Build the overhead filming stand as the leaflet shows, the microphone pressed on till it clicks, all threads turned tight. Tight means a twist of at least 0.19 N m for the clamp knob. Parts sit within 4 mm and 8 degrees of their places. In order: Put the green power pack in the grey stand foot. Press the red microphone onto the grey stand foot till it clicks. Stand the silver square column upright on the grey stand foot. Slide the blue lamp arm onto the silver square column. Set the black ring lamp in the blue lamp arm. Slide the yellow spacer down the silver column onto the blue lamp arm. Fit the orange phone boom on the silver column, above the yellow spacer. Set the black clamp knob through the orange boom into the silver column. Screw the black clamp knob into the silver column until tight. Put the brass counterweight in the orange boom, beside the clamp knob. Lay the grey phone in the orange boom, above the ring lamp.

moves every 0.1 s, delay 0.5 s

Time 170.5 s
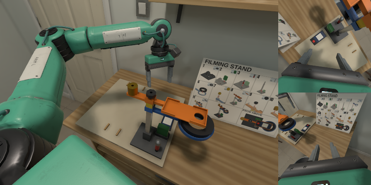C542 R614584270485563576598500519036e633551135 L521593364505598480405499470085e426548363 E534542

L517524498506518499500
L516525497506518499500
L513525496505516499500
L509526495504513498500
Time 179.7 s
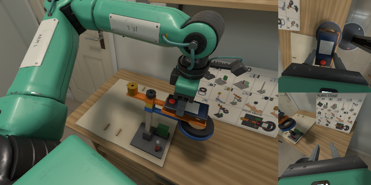C542 R614584270485563576598500519036e633552135 L533577319507600507459509409058e447521359 E534542

L499506501496500504500
L501506501496500504500
L499505500497500504500
L498504500498500502500
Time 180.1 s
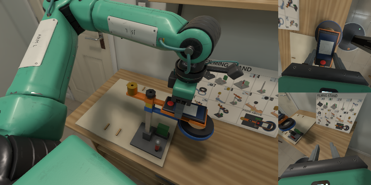C542 R614584270485563576598500519036e633552135 L531579318507600507459509409058e446521359 E534542

hold
hold
L497496500
L497490500
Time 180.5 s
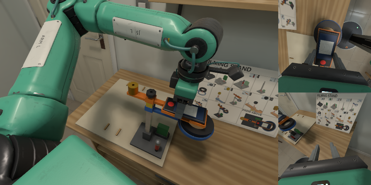C542 R614584270485563576598500519036e633552136 L532580319502600503459504409058e448523360 E534542

L498488500501500498500
L499489500504500496500
L500493499504500495500
L500496500503500496500
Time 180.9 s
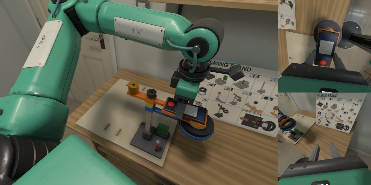C542 R614584270485563576598500519036e633552136 L532580319501600503459503409058e449523360 E534542

hold
L499499500
hold
hold
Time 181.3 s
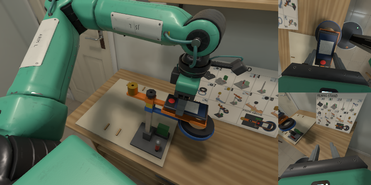C542 R614583270485563576598500519036e633552135 L532576319504600505459506409058e448521359 E534542

hold
hold
hold
L498501499
L498503498500501500500
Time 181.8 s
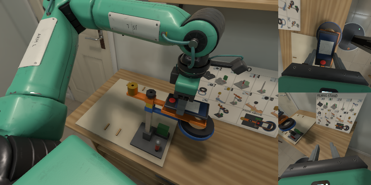C542 R614584270485563576598500519036e633552135 L533576319507600507459509409058e447521359 E534542

L498506498
L498507498
L496504499
L494501498
L494501499499500501500
L497504499498500503500e502500501
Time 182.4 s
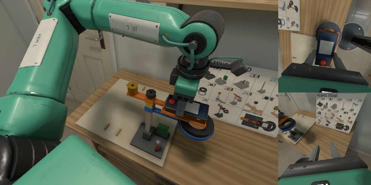C542 R614584270485563576598500519036e633552135 L532577318507600507458509410058e447521359 E534542

L499506500497500504500
L501506501496500504500
hold
L497504500498500502500
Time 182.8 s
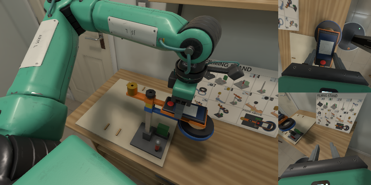C542 R614584270485563576598500519036e633552135 L531579318507600507458509410058e446522359 E534542

hold
L497503500
L498502500
L497496500
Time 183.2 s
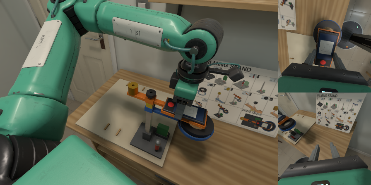C542 R614584270485563576598500519036e633552136 L532580318502600503457504410058e448522360 E534542

L497490500
L499488500501500498500
L500489499504500496500
L500493499504500495500
L499496500503500496500
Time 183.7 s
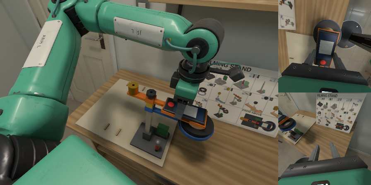C542 R614584270485563576598500519036e633552136 L532580318501600503457503410058e449522360 E534542

L499499501
hold
hold
hold
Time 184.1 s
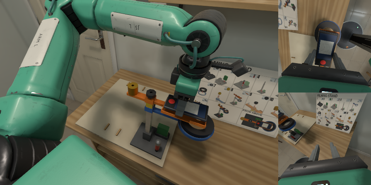C542 R614584270485563576598500519036e633552135 L532576318504600505457507410058e448521359 E534542

hold
hold
hold
L498501499
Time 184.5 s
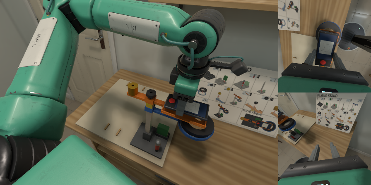C542 R614584270485563576598500519036e633552135 L532576318507600507458509410058e447520358 E534542

L498503499499500500500
L499505499
L498506499
L496504498
L494502498
L495502499499500501500
L497503500498500503500
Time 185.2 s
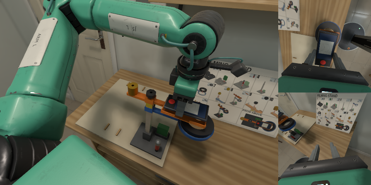C542 R614584270485563576598500519036e633552135 L532577318507600507458509410058e447521359 E534542

L499505500497500504500
L501506500496500504500
L500505500497500503500
L498504500498500502500
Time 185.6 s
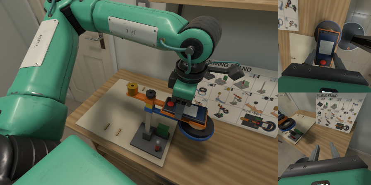C542 R614584270485563576598500519036e633552135 L531579318507600506458508410058e446522359 E534542

L497503500
hold
L497502500
L497496500
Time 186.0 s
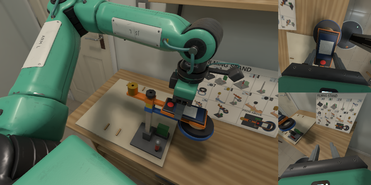C542 R614584270485563576598500519036e633552136 L532580318502600503457504410058e448523360 E534542

L497490500e498494498
L499487500501500498500
L500489499504500495500
L500493499504500495500
L499496500503500496500
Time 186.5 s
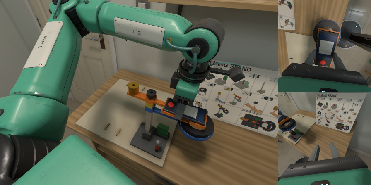C542 R614584270485563576598500519036e633552136 L532580318501600502457503410058e449523360 E534542

hold
hold
hold
hold
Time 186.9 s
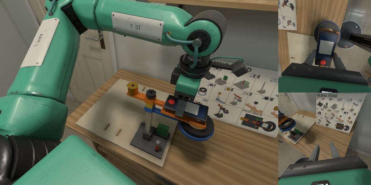C542 R614584270485563576598500519036e633552135 L532576318503600504457505410058e448521359 E534542

hold
hold
hold
L498501500502500504500
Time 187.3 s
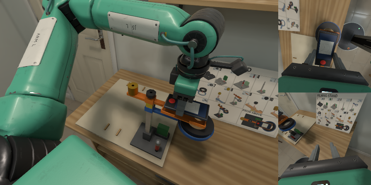C542 R614584270485563576598500519036e633552135 L532576318507600506457509410058e447520358 E534542

L497503500504500507500
L498505500503500506500
L499506500
L499505498
L499502496
L499502496498500499500
L500503498496501499500
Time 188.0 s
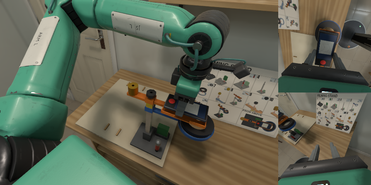C542 R614584270485563576598500519036e633552135 L532576318502600509457509410058e450519358 E534542

L499504500495501499500
L498505502495500499500
L498504502496500500500
L499502501497500500500
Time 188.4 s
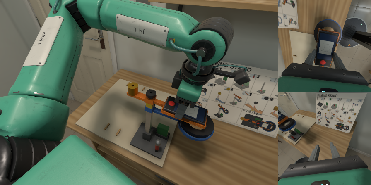C542 R614584270485563576598500519036e633552135 L532579317499600510457509410058e452519358 E534542

hold
hold
hold
L498500500500500499513
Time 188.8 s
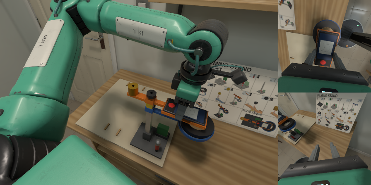C542 R614584270485563576598500519036e633552135 L532581317500600503456503410058e450522359 E534542

hold
hold
hold
L499496499
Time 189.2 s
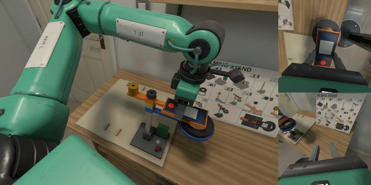C542 R614584270485563576598500519036e633552136 L532581318500600501456501410058e450524360 E534542

L499489499
L498481499
L496473499e496486494
L490469499500500500519
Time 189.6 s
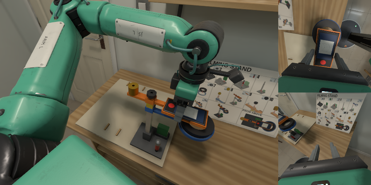C542 R614584270485563576598500519036e633552135 L532581318500600501456501410071e449524360 E534542

L481470497
L471474495
L461477494
L457480494
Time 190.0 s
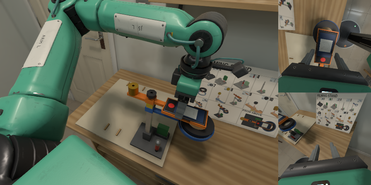C542 R614584270485563576598500519036e633552135 L532576317500600501456501410071e449522359 E534542

L459483494
L466486494e471498492
L473489495
L479491496
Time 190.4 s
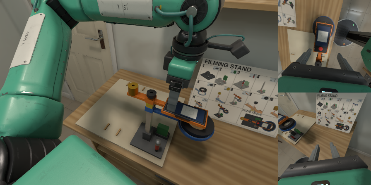C542 R614584270485563576598500519036e633552135 L523564316501600501456501410090e442517357 E534542

L485493497
L491496498
L496499499
hold
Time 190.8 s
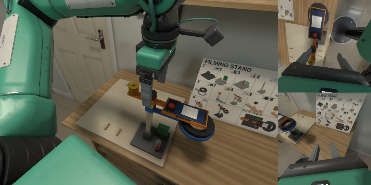C542 R614584270485563576598500519036e633552135 L508557313501600501456501410090e427517354 E534542

hold
L499499499501500500500
hold
hold
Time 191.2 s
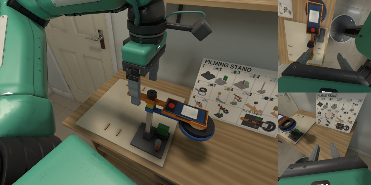C542 R614584270485563576598500519036e633552136 L503555312501600500456501410090e421517352 E534542

hold
hold
hold
hold
hold
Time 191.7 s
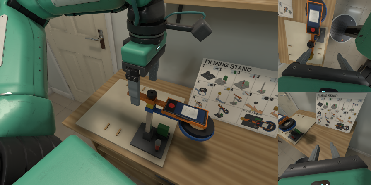C542 R614584270485563576598500519036e633552136 L503555312500600501456501410090e421517352 E534542

hold
hold
hold
hold
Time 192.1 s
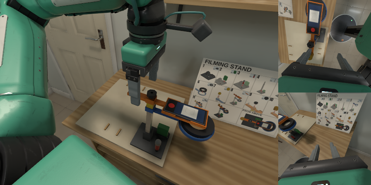C542 R614584270485563576598500519036e633552136 L503555312500600501456501410090e421517352 E534542

hold
hold
hold
hold
